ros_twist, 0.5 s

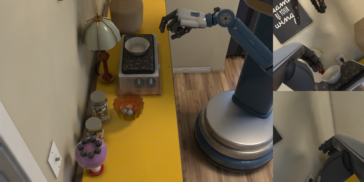R 525 -527 1386, 65 -39 -66, -51 -86 0, 136, tips 21 -15 175, 30 148 177, 6 149 178, -18 150 173, -40 147 146. L 486 -314 1125, 37 -50 -78, -46 63 -62, 45, tips 21 -34 177, 34 -100 178, 9 -99 178, -14 -57 94, -31 -56 84. Camera 1401 446 1972, -45 -51 -73, -72 69 -4

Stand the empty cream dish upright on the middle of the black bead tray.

finished: true
